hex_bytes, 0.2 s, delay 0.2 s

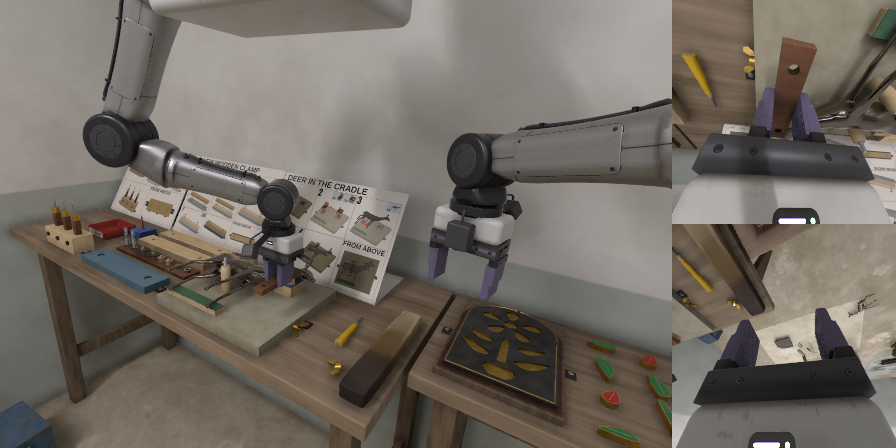R 201 226 472, 0 100 0, 72 0 -69, 70. L -104 351 689, 1 100 0, -83 0 55, 25. Base. Camera 467, 2 31 95, 100 -6 0

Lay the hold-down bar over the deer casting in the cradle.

80080080080080080041579D9CB7518047FE7F2FFF800800800
